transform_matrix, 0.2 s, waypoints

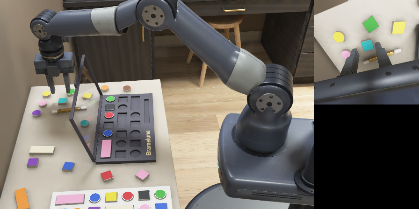R 684 -82 52, -1 1 -100, -98 -18 0, 37. Base. Camera 252 829 781, 10 -76 -64, -99 -13 -1
matrix: 0.184 -0.983 -0.007 0.684 -0.983 -0.184 0.009 -0.082 -0.010 0.005 -1.000 0.052; gripper: 0.037
base: 0.000 0.000 0.000

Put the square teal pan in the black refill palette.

matrix: 0.210 -0.978 -0.005 0.683 -0.978 -0.210 0.002 -0.077 -0.003 0.004 -1.000 0.051
